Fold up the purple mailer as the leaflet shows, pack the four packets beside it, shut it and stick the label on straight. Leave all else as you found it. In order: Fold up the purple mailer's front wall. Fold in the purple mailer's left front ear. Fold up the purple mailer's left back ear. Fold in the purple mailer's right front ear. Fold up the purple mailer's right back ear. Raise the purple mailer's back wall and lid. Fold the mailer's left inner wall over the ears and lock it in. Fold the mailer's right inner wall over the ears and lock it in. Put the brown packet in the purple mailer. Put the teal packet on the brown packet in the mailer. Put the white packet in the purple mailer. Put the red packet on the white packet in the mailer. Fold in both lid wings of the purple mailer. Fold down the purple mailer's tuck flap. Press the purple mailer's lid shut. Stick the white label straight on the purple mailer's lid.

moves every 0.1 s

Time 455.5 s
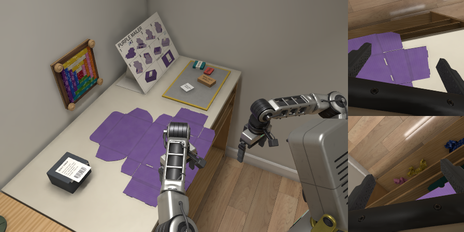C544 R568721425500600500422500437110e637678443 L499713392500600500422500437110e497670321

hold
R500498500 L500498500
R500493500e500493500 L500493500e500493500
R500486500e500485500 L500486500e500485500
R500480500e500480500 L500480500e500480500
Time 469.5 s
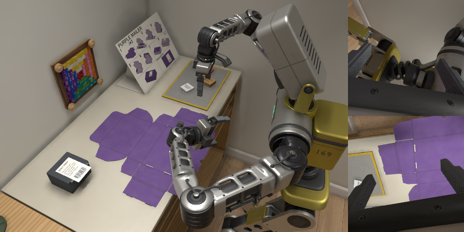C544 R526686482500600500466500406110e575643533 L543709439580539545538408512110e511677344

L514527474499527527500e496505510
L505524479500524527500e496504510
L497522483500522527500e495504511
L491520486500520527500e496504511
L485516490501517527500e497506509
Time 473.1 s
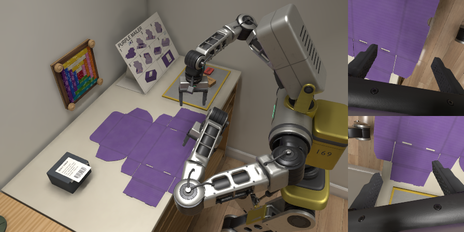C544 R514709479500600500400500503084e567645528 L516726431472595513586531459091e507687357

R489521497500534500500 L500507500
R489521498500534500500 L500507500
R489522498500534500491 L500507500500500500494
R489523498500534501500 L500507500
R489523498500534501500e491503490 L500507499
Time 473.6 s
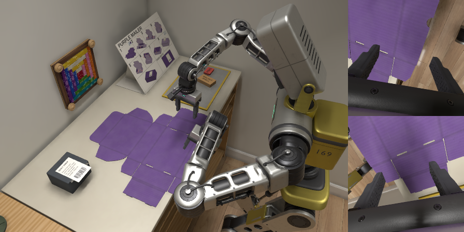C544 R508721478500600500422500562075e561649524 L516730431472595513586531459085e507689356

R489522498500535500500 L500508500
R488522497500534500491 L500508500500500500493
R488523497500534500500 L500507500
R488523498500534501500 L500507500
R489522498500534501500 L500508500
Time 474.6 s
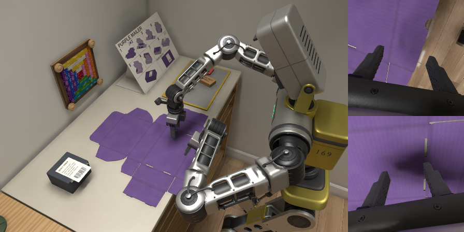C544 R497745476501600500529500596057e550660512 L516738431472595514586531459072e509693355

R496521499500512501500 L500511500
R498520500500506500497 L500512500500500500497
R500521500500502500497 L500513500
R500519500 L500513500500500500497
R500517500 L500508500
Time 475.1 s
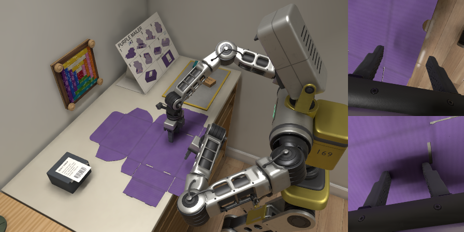C544 R495754475499600500543500590054e548665510 L517745430472595514586532459072e510697354

hold
hold
L498501500
hold
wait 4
L496501502
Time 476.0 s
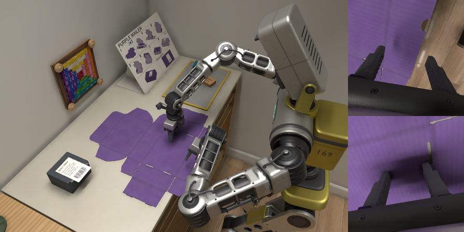C544 R495754475500600500543500590054e548665510 L517746430472595514586531459069e510697354

hold
hold
hold
R502518499 L494511502502500505500
R503518498 L491521504504500510500
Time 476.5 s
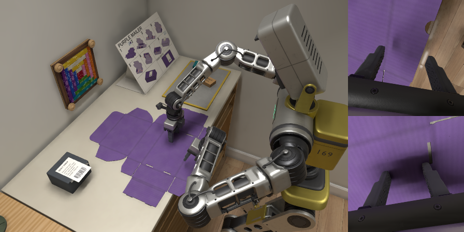C544 R495754475499600501543500590054e548665510 L515749431467593516584537460069e510698354

L489522505505500510500
L488515506504500508500
R504518498 L490501504502500504500
L494489503
L493482503500500499500
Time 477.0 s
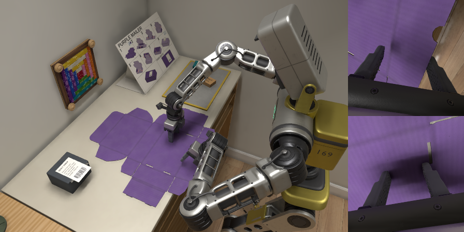C544 R495754475499600501543500590054e548665510 L512751433459589520580546461070e512701354

L491480504499500498500
L488476506499500498500
L484474508500500498500
L479475510
L475479512501500501500
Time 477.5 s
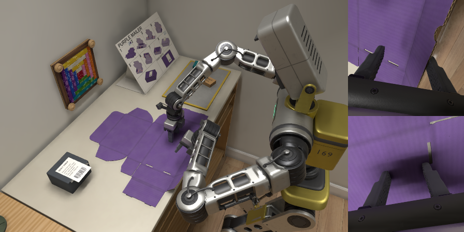C544 R495754475499600501544500590054e548665510 L506740435462591518582542461070e509694356

L472484514502500504500
L469490515503500505500
L468498515503500506500
L468506515503500507500
L472514513503500506500
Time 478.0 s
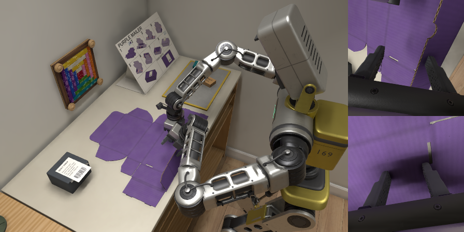C544 R495754475499600501544500590054e548665510 L490737443453586522577552462070e507693359

R504518498 L476519511502499504500
L485514507501500502500
hold
hold
L494505502
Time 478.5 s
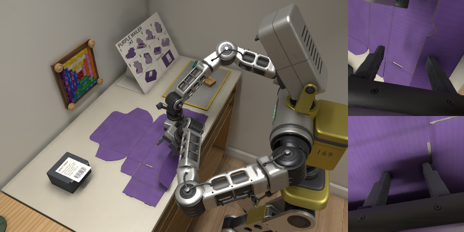C544 R495754475498600501544500590054e548665510 L486741445452585523576553463070e508695361

hold
L495504502501499502500
hold
hold
hold
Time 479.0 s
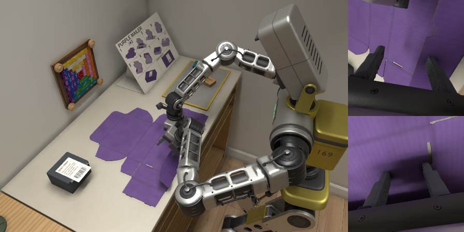C544 R495754475499600501544500590054e548665510 L486741445452584523576554463070e508695361

hold
hold
hold
hold
L496483499502497500500
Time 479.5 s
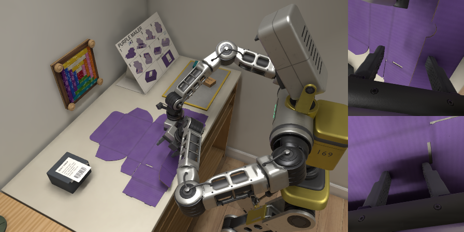C544 R495754475499600501544500590054e548665510 L486741445451584523576554463070e508695361

L498465495504494499488
L504472486507485496500e500489489
L510491476509476492489e504499484
L512502471511472491500e507505480
L513505470512471490489
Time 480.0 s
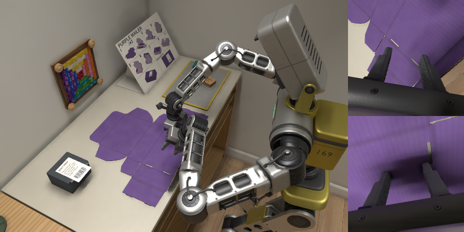C544 R495754475499600501544500590054e548665510 L491731434453586519588547503036e509692354

L513504470512471490500
L513504471511471490489
L513505471511470490500
L513505471511470490489
L513504471511471489500
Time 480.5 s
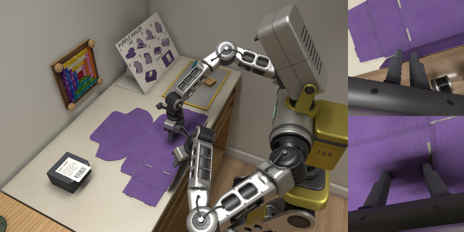C544 R495754475499600501544500590054e548665510 L499733418461591514577524559014e515695341

L512504472511471490486
L511506474511472491500
L509510477510475491500
L503518484507481493500
L496526492504488496500
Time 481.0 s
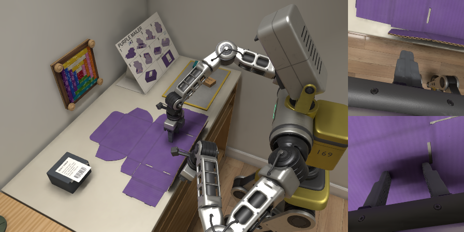C544 R495754475499600501544500590054e548665510 L504737406468594515548503588000e525695327

L488530500502495498500
L482528505
L473513509500500499500
L466497513e486501517
L470489523e480500525
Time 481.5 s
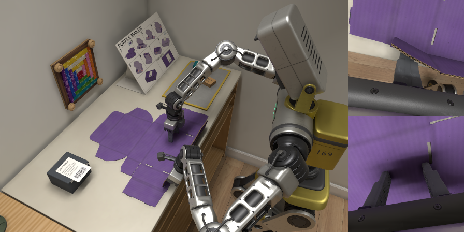C544 R495754475499600501544500590054e548665510 L491745410469594515543500590000e523699331

L479489533
L492491539
L503495540
L517502534
L526506526
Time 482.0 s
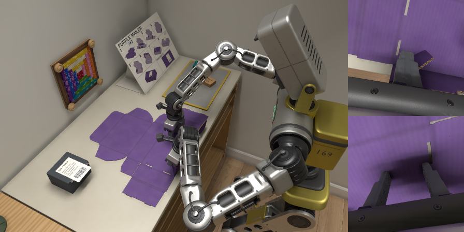C544 R495754475499600501544500590054e548665510 L493742429469594515543500590000e514702349

L527508515
L521508507
L511507503
L504505502
hold
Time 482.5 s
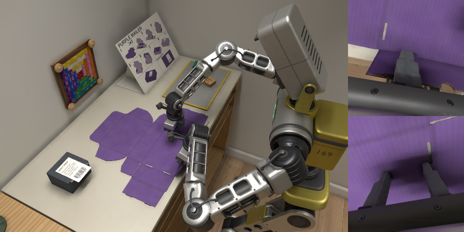C544 R495754475499600501544500590054e548665510 L501744432469594515543500590000e514706353

hold
hold
L498501500
hold
L498502500
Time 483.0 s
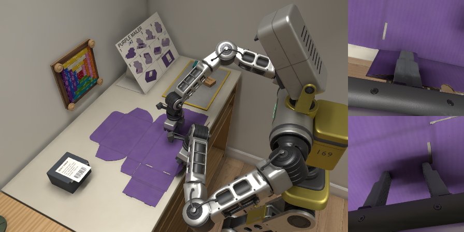C544 R495754475499600501544500590054e548665510 L500745432469594515543500590000e514706353

hold
hold
L499501500
hold
L501488499
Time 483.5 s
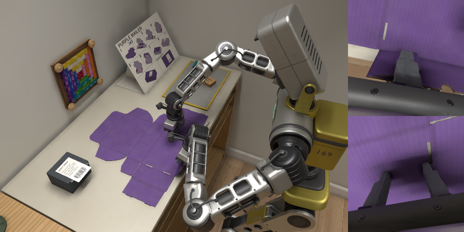C544 R495754475499600501544500590054e548665510 L501744432469594515543500590000e514706353

L503464496
L494456494499500496520
L475469493497500490500
L457485493496501486540
L446495493495501484524
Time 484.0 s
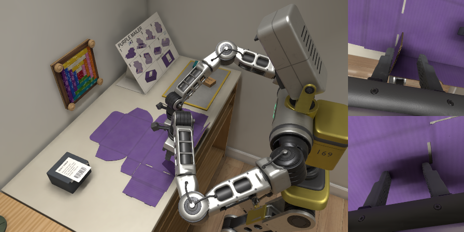C544 R495754475499600501544500590054e548665510 L489728428484598511544497590044e510697354

L442503495496501484520
L442510497497500487500
L445517499497500491500
L447525502498500495500
L451531505
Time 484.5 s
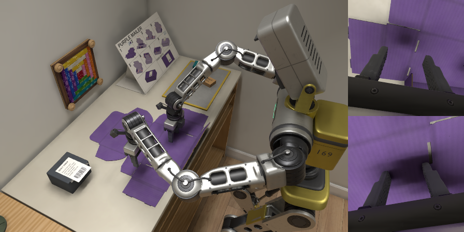C544 R495754475499600501544500590054e548665510 L460736428504600506543493590060e506692369

L458533505
L469532504
L482530502
L491528501
L495526501
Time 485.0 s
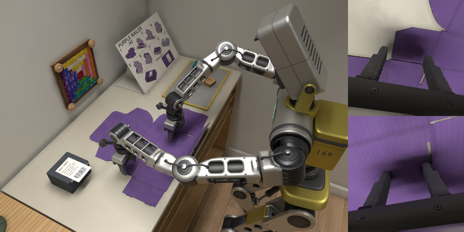C544 R495754475499600501544500590054e548665510 L449751429503600506543493590060e506693384

L498522503
L502512507
L503502510
L502496508
L502489507
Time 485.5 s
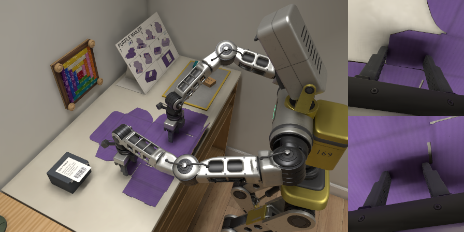C544 R495754475499600501544500590054e548665510 L450754431502600505543495590061e506695386

L503481509
L505478512
L506478516
L504491512
L497519496
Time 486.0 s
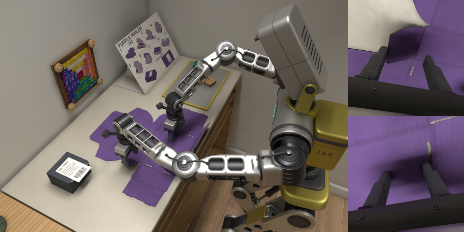C544 R495754475499600501544500590054e548665510 L451744434501600505543495590061e506690386

L493532489
L499511501502500500500
L506484516502500502492
L511475525504501505500
L516482534506501506490
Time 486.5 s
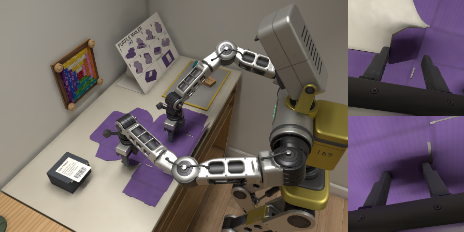C544 R495754475499600501544500590054e548665510 L451741435494600506543497590047e505692382

L518494540507501506500
L520509543507501506500
L519523541507501506500
L514535532506501505500
L507541519504500502500
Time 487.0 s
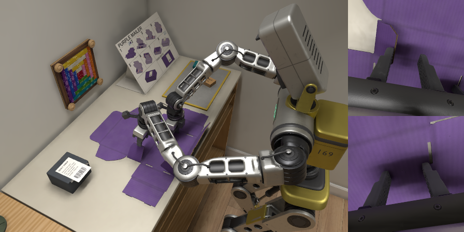C544 R495754475498600501544500590054e548665510 L462741454481597515545496589044e506694384

L501541507
R504518499 L503521511
L502515507
L500509503
L499504501500500500500
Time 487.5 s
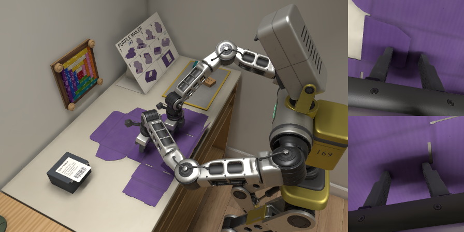C544 R495754475499600501544500590054e548665510 L463751457481597516545494589044e508700385

hold
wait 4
L499503501
hold
hold
hold
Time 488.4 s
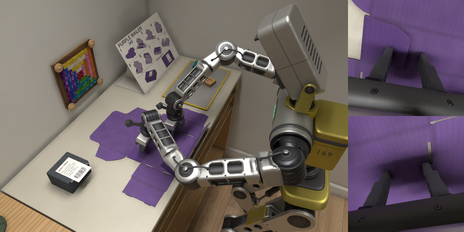C544 R495754475499600501544500590054e548665510 L463751457481597516545494589044e508700386

R508492496 L498487494
R513467494 L499474488
R514448495500500502500 L503469484e496492484
R520451498501500503486 L510474484499500499500
R529467500503500506500 L518485482497500497500
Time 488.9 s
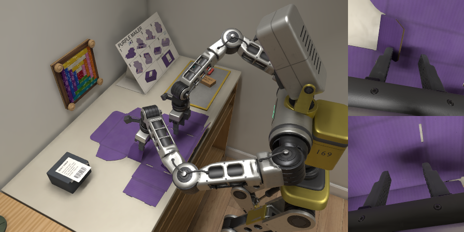C544 R502737473497600501543500590052e554651514 L464740451481597516544494589044e506697379

R539481503504500509471 L527494481495500495500
R549494505506500511500 L536501481494499495500
R555504507507500513477e523479513 L540507481494499494506
R556509506507499513500e517492515 L540513482494500494500
R552511506506500513500e508504513 L536519485495500495500
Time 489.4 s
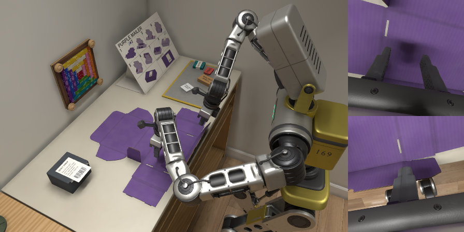C544 R528734476475596512543500590000e567637522 L483740441490599506543499590050e507699369

R537517507505500510500e497512507 L523532493497500496500
R519525507503500507500e489525508 L510542501
R501531508e488539513 L504537504499500499500
R488530510501500501500e493543518 L501524502
R477514516e506531522 L500517501
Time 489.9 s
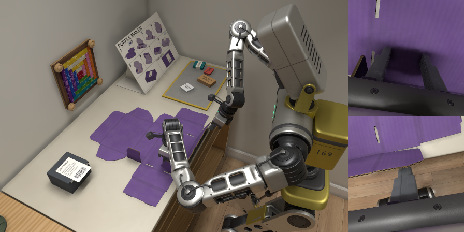C544 R537746480464592517543500590000e563652528 L489754440493600503543500590050e510705368

R469497519e516518523
R464489511e509509511
R461487498e495501495
R463489483
R470494471
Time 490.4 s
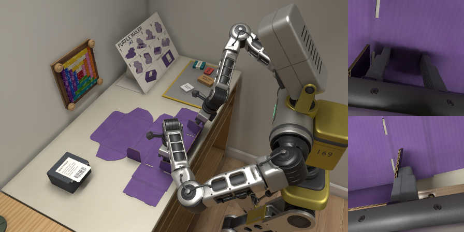C544 R519742482465592517543500590000e564657530 L489754440493600503543500590050e510705369

R483501464
R494506462
R503509469e482506475
R507509479e489503484
R505507489e494502491
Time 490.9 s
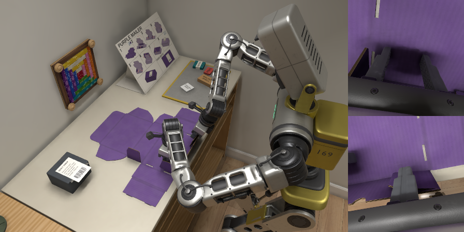C544 R517743465464592518543500590000e553659517 L489754440493600503543500590050e510705369

hold
hold
hold
R504480500
R507460500499500498514
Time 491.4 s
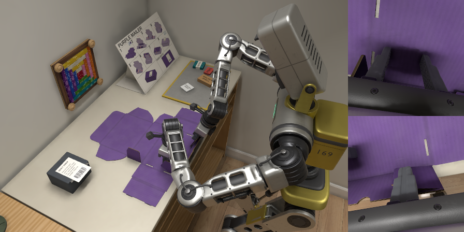C544 R518741464464592517543500590000e553658517 L489754440494600503543500590050e510705369

R500461510496500495500
R489475523494500491535
R478488535492500487500
R472497543490499485521
R469503545490499486500
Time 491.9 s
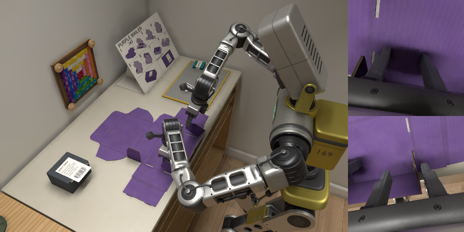C544 R512728477481598505543503590056e563655530 L489754440494600503543500590050e510705369

R468506544491499488500
R467512541493499490500
R467519539496500493500
R467526535
R468530531500499499500
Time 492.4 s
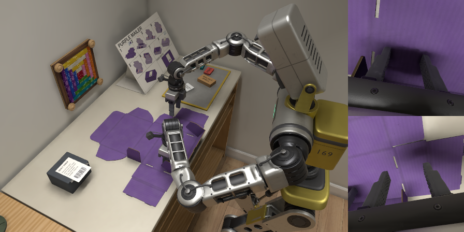C544 R495735498497600494544507590056e561667530 L489754440494600503543500590050e510705369

R474530524
R481528517
R488526510501500501500
R494524504501500501504
R497523502
